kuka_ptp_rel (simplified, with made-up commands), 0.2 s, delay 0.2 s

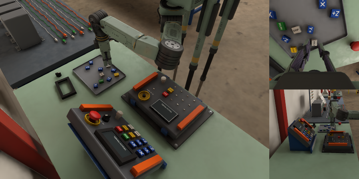R joints -43 100 77 125 75 95 123, 582 -134 54, 0 0 -100, -45 -89 0, 27. Torso joints 573. Base. Camera 962 545 716, -41 -49 -77, -74 67 -3

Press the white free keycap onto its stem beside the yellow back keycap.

PTP_REL {A1 0.02, A2 -0.60, A3 1.11, A4 0.23, A5 1.11, A6 -0.58, A7 0.02}
